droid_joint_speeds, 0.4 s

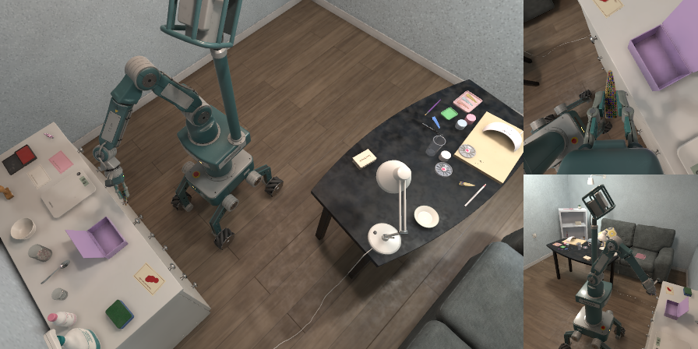R joints 7 18 118 -123 -41 -110, 508 47 952, 33 52 -79, 86 -52 2, 16. Base. Camera 518 920 2202, -32 -35 -88, -66 75 -5

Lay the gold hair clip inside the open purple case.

[-0.01, 0.11, -0.13, -0.01, -0.01, 0.03, 0.91, 0.000, 0.001, -0.004]
